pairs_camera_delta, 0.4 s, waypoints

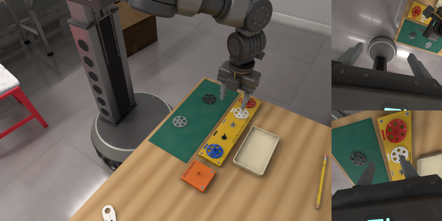R 214 -33 801, 4 67 74, 81 41 -42, 61. L 232 -352 753, 4 67 74, -53 64 -56, 110. Camera 628, -4 -67 -74

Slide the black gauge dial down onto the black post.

R: position x=-59 y=-32 z=+44 | L: position x=+0 y=+0 z=+0
